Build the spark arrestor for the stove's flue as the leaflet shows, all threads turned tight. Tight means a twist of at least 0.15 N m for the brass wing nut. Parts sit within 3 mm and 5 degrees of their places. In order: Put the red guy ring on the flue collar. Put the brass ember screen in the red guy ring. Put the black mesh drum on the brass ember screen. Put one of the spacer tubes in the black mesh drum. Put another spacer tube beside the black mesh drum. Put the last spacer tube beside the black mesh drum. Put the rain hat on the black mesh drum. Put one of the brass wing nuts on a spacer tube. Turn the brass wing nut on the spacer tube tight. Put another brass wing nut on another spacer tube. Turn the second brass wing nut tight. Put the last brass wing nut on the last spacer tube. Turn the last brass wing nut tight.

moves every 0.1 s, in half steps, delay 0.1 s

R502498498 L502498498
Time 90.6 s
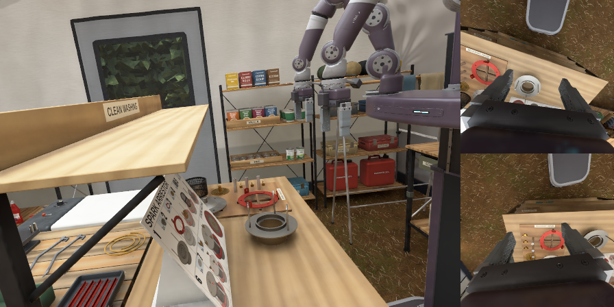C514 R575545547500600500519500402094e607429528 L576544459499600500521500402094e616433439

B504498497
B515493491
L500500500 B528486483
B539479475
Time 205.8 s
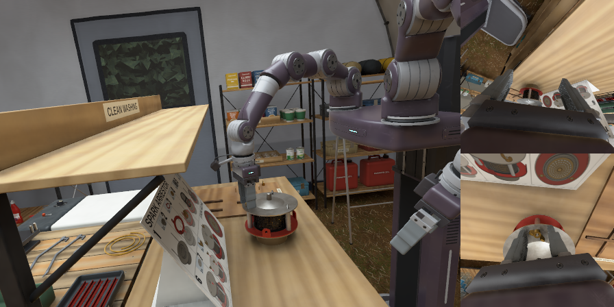C514 R505593450500600500462500593042e548491481 L579580368474588540417500445094e603468376

hold
hold
R501498504
hold
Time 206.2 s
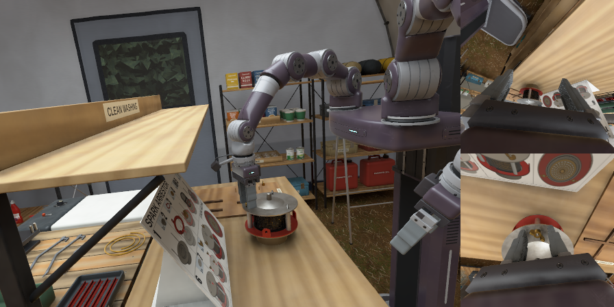C514 R505593450501600500462501592042e548491481 L579580368474588540417500445094e603468376

hold
R503498503
hold
R501496504
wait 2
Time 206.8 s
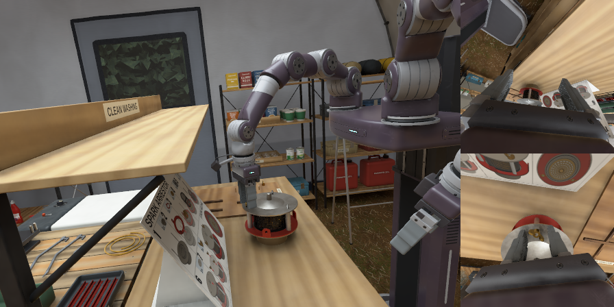C514 R505593450501600500462501593042e548491481 L580580368474588540417500445094e603468376

R502498501498500501460
R502498501498500501460
R502498501500500500460
hold
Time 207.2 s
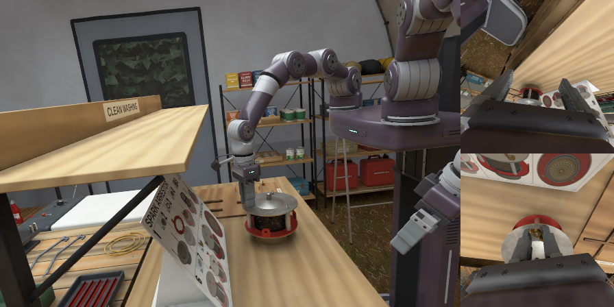C514 R505593450500600499462501593013e548491481 L580580368474588540417500445094e603468376

hold
hold
R501498502500528500500
R501498502500576500500
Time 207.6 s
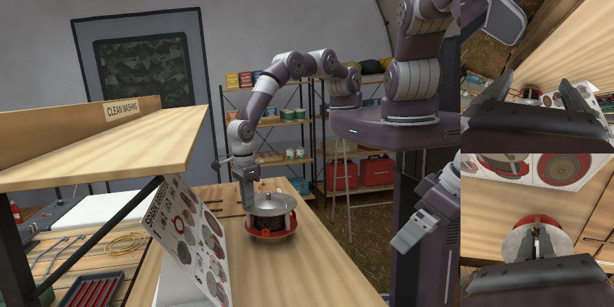C514 R505593450501600499470501595013e548491481 L580580368474588540417500445094e603468376

R501498504500608500500
R501498504500616500500
R501498504500618500500
R503498503500620500500
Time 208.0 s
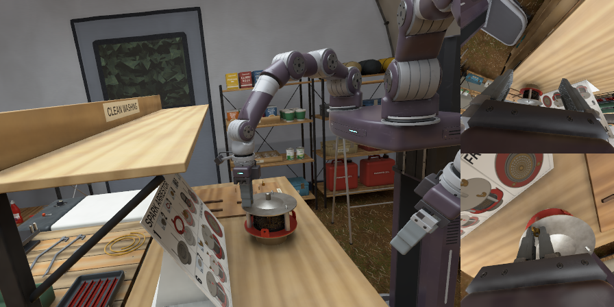C514 R504593450500600499541501591013e548491481 L579580368474588540417500445094e603468376

R503498503500620500500
R505498503500620500500
R505498503500618500500
R505500503500618500500
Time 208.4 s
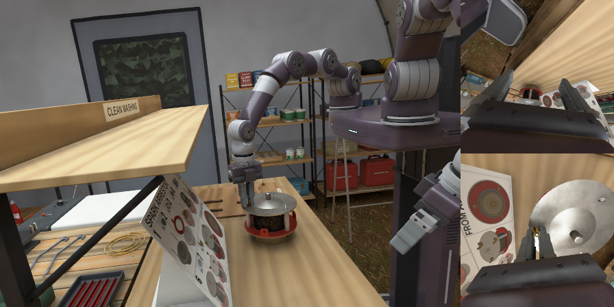C514 R504593450499600500599501513013e549490481 L579580368474588540417500445094e603468376

R505500503499620498500
R507500502498620499500
R505500503498620501500
R505500503500620500500
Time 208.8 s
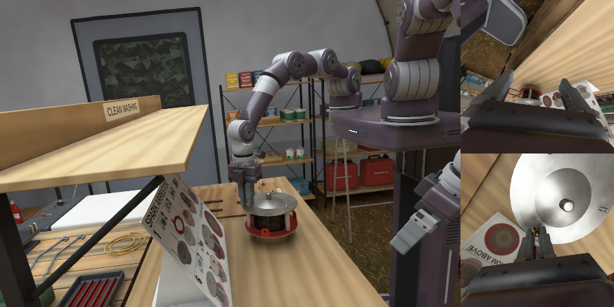C514 R504593450499600500579501439013e548491481 L579580368474588540417500445094e603468376

R507500502499620498500
R507500502499620498500
R505500503500602500500
R505500505500570500500
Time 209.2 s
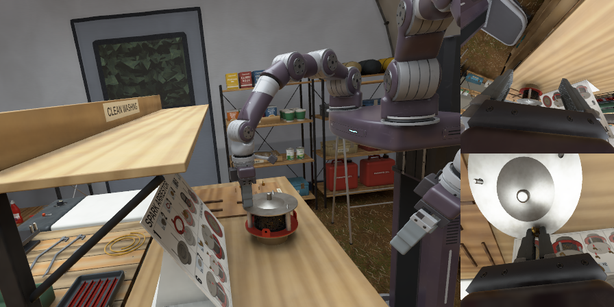C514 R504593450500600501496501400013e548492481 L579580368474588540417500445094e603468376

R505500503500548500500
R505500503500540500500
R505500503500538500500
R505500503500540500500
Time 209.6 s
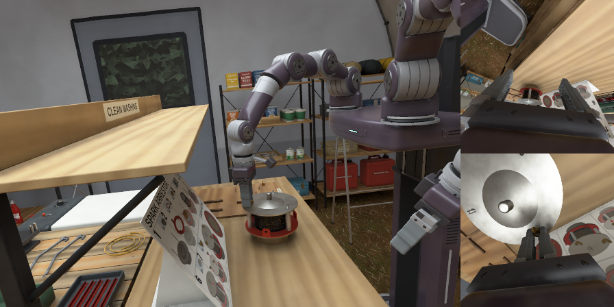C514 R504593450500600501463501407013e548492481 L579580368474588540417500445094e603468376

R505500503500558500500
R505500503500588500500
R504500501498610501500
R504500501498620501500
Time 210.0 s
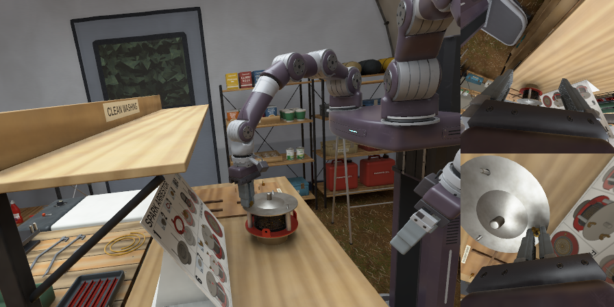C514 R504593450501600501423501436013e548492481 L579580368474588540417500445094e603468376

R504500501498620501500
R502500499498620501500
R502500499498620501500
R500500500498618501500
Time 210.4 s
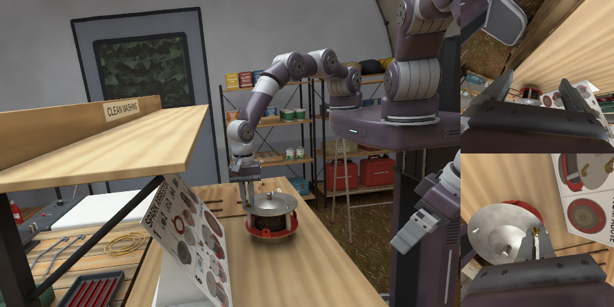C514 R505593450501600500402501521013e548492481 L580580368474588540417500445094e603468376

R500500500498592501500
R500500500498546501500
R498500501498510501529
R498500501500494500500
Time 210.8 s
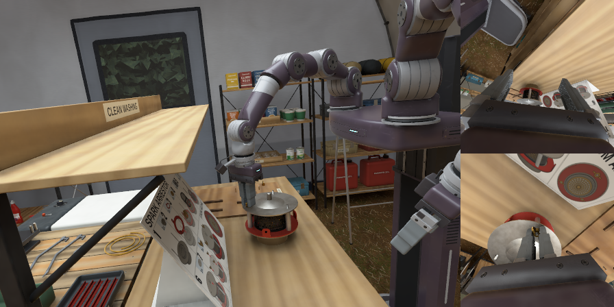C514 R505593450501600500427501568015e548491481 L580580368474588540417500445094e603468376

R498500501500466500500
R502498501498422501500
R503496503498392501500
R503496503501382502500
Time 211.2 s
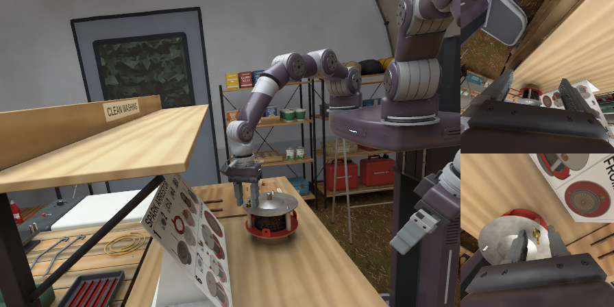C514 R505593450501600500403501524042e548492481 L579580368474588540417500445094e603468376

R502498501501382502500
R502498501500382500500
R501498502499382498500
R501498502500384500500
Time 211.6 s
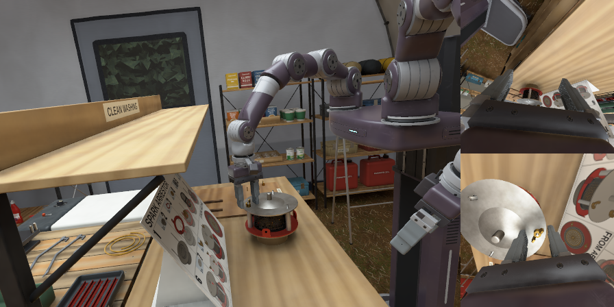C514 R505593450501600501420501439042e548492481 L579580368474588540417500445094e603468376

R501498504500382500500
R503498503500382500500
R502498501500384500500
R502498501500382500500
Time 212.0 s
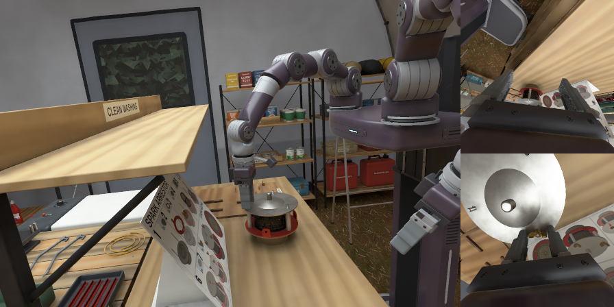C514 R505593450500600501496501400042e548492481 L580580368474588540417500445094e603468376

R501498502500408500500
R501498502500456500500
hold
hold
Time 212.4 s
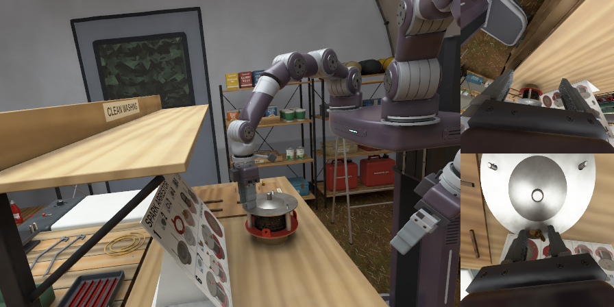C514 R505593450500600501538501407042e548492481 L579580368474588540417500445094e603468376

hold
hold
R502498501
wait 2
R502498501500500500460
R502498501500500500460
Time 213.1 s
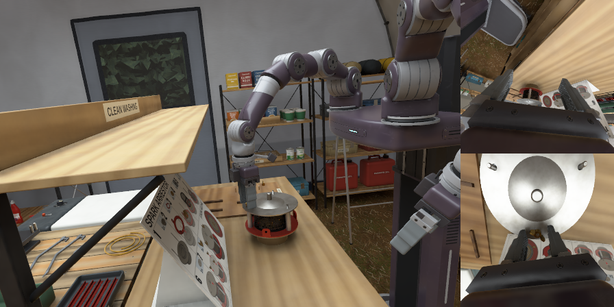C514 R505593450500600501537501407025e549492481 L580580368474588540417500445094e603468376

R502498501500500500475
hold
R501498502501502502500
R501498502501516502500
R502498501500532500500
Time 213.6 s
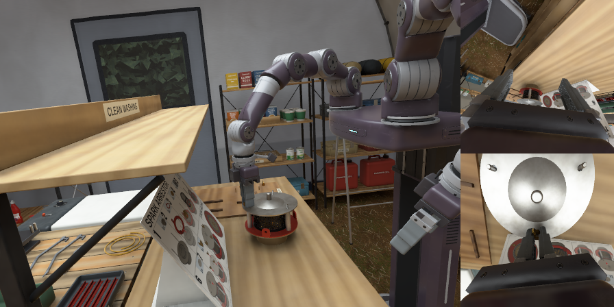C514 R505593450500600501536501407013e549492481 L580580368474588540417500445094e603468376

R502498501500540500500
R502498501500538500500
R502498501500524500500
R502498501500510500500
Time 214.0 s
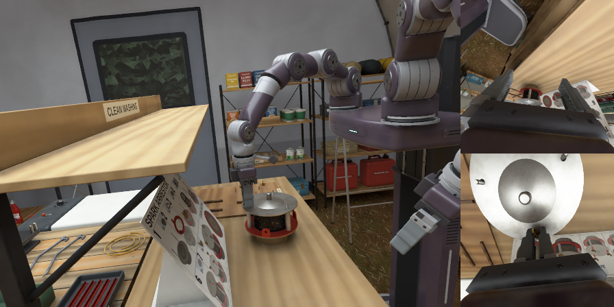C514 R505593450500600501511501401013e549492481 L579580368474588540417500445094e603468376

hold
hold
R501498502500500500515
hold
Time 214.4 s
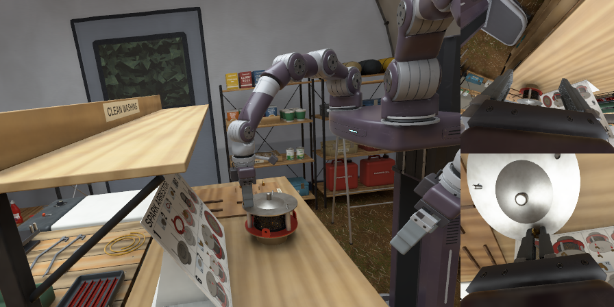C514 R505593450500600501509501400014e549492481 L579580368474588540417500445094e603468376

hold
R503498503
R503486505
R504462507
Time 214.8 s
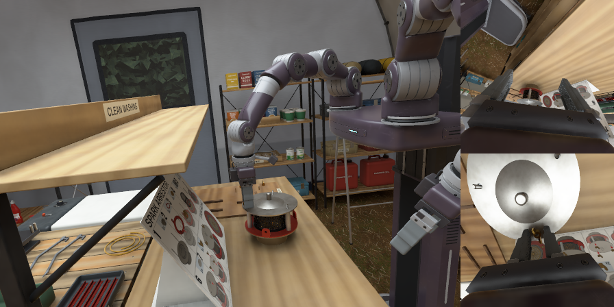C514 R505592450500600501509501400028e549491481 L579580368474588540417500445094e603468376

R508454529500492500500
R513464565500482500500
R519484594500474500512
R522502606500470500500
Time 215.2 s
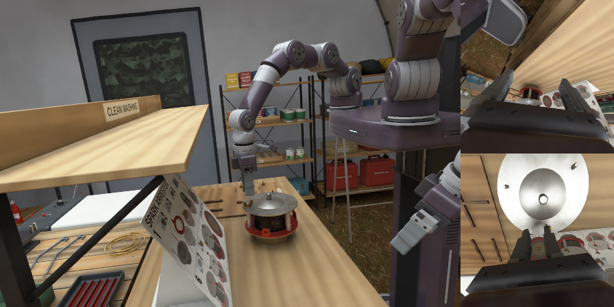C514 R507585462500600501520501402030e550479488 L580580368474588541417500445094e603468376

R523516610500468500500
R523522610499468498500
R522524606501470498500
R522528606502470499500
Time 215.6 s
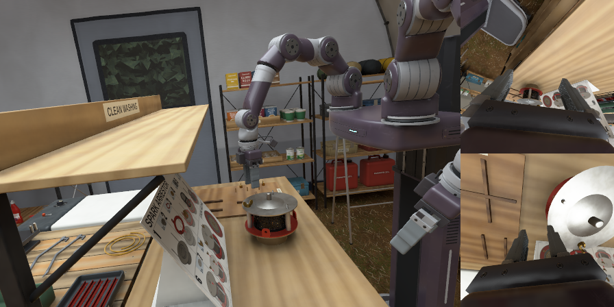C514 R512589485500600500542500409040e548475500 L579580368474588540417500445094e603469376

R523530608502470499500
R523530608500470500500
R523532608500470500500
R522532606502470501500
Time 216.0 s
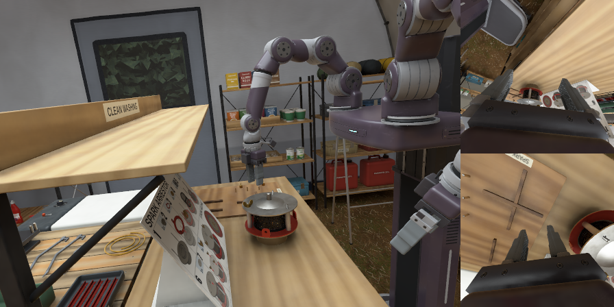C514 R516596508500600499562499421040e545476513 L580580368474588540417500445094e603469376

R522532606502470501500
R522532606500470500500
R521530608500470500500
R523532608502470501500
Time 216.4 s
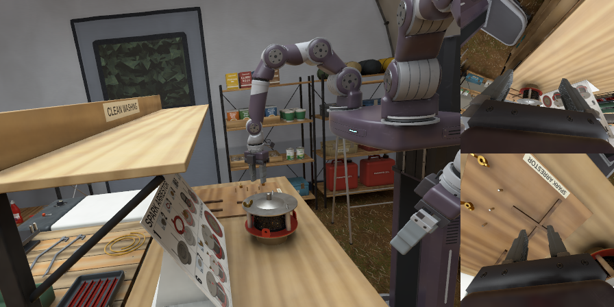C514 R521603530500600499578499437040e543480529 L579580368474588540417500445094e603469376

R523532608502470501500
R523532608502470499500
R522532606502470499500
R521530600502472501500
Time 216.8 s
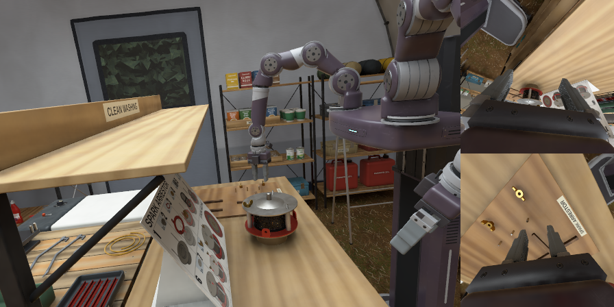C514 R525610552500600499590499456040e545486546 L579580368474588540417500445094e603469376

R518524582502476501500
R514516560502482499500
R507508535502490499500
R504504515
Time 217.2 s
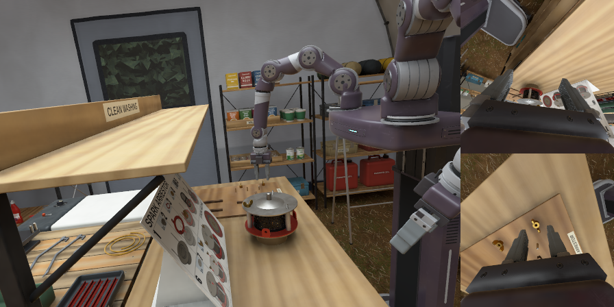C514 R528614565500600499595499469040e547490556 L580580368474588540417500445094e603469376

hold
hold
hold
hold
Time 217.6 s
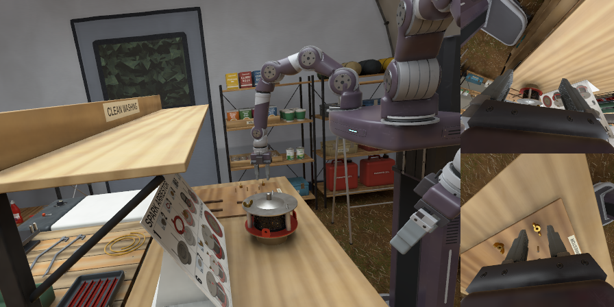C514 R528614566500600500595500469040e547491556 L579580368474588540417500445094e602469376

R500514500498498501500
R500530500499496502500
R502534499501496502500
R502526501
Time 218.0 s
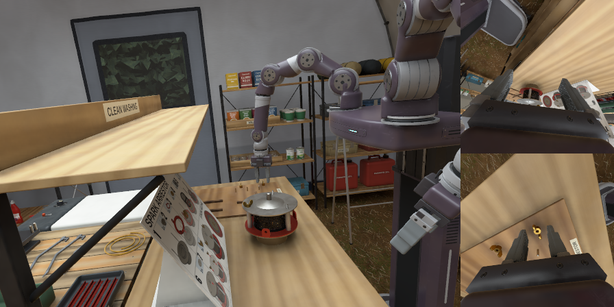C514 R528620566500600499596500471040e546495557 L579580368474588540417500445094e603469376

R501514502
hold
R502500499
R502498499500500500460
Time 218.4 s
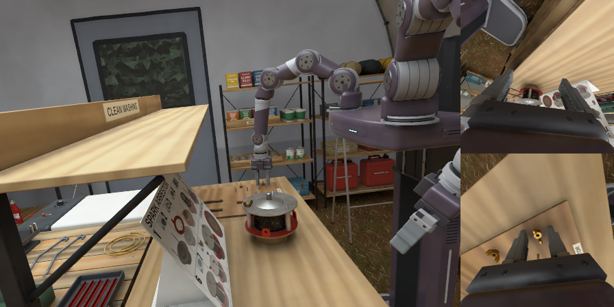C514 R528622566499600500596500471040e546497557 L579580368474588540417500445094e602469376

hold
hold
hold
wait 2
R502478493500494500500
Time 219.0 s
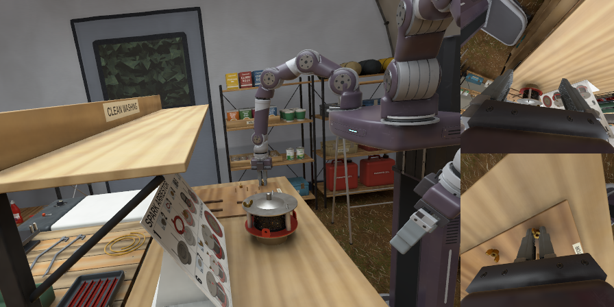C514 R528621566500600500596500471013e546497557 L579580368474588540417500445094e602469376

R503456479500486500500
R503452449500466500500
R503456420500448500500
R505460403499436498500
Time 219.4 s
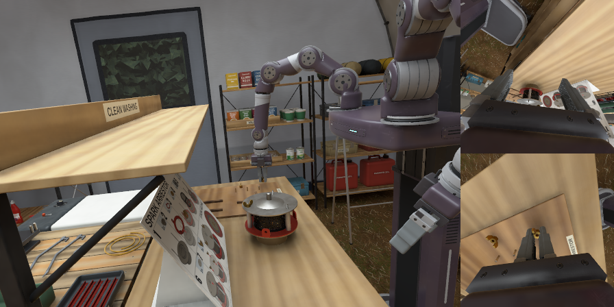C514 R528613558499600500599501489013e545488549 L580580368474588540417500445094e602469376

R504462398499432498500
R505464395498430499500
R505464395498430501500
R505464395498430501500
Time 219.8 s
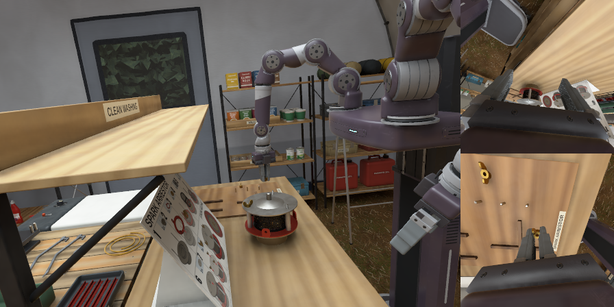C514 R529605536500600500592500539013e545479531 L579580368474588540417500445094e602469376

R503464396498430499500
R503464396498428499500
R505464395499428498500
R505462395500430500500
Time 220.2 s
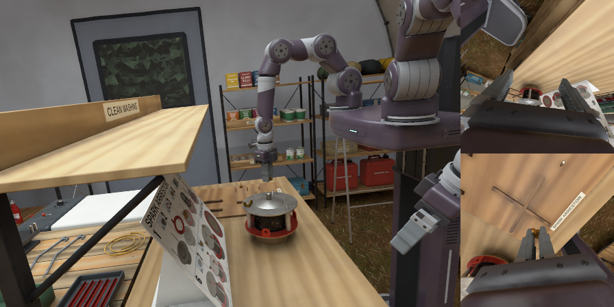C514 R529598513500600500560500580013e549473514 L579580368474588540417500445094e602469376

R503462396498430501500
R505464395498430499500
R503466396498430499500
R504474400498432499500
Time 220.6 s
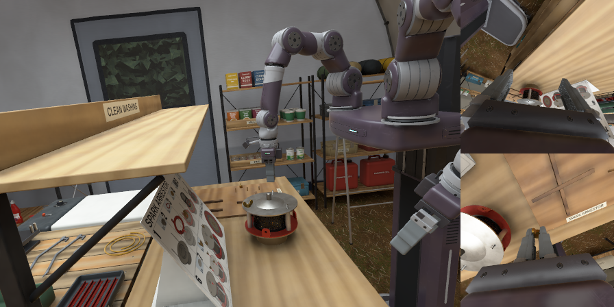C514 R530590491500600501512499599013e555468500 L580580368474588540417500445094e602468376

R504482406498436499500
R503492427498452499500
R502498452498468501500
R500500477498484501500
